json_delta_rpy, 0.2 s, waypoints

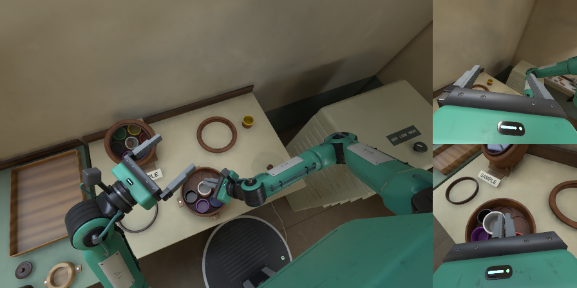R 440 38 109, 63 47 -62, 61 -79 1, 4. L 468 109 443, 29 -96 -7, -95 -29 13, 110. Camera 279 116 871, 34 -23 -91, -50 -86 3

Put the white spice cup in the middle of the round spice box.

{"right": {"position": {"x": -1.2, "y": 0.7, "z": -28.8}, "rotation": {"roll": -0.7, "pitch": -0.9, "yaw": 0.0}, "grip": 0.00}, "left": {"rotation": {"roll": 0.0, "pitch": -0.1, "yaw": 0.0}}}
